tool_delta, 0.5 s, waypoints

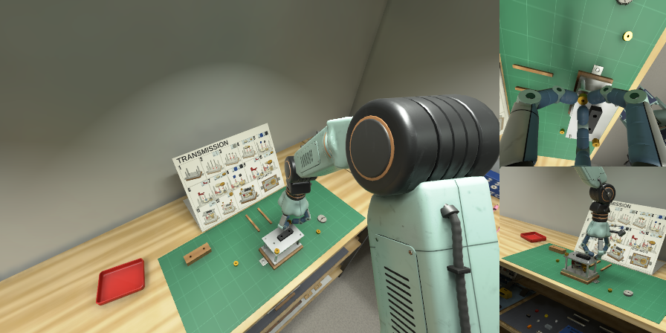R 137 635 432, 0 100 1, 34 1 -94, 17, tips 0 -17 132, 14 8 132, -14 9 132. Base. Camera 724, 0 66 75, 100 0 0

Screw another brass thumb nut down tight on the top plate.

R494501488500500489502t500500500i501501500m499500500 B500500500
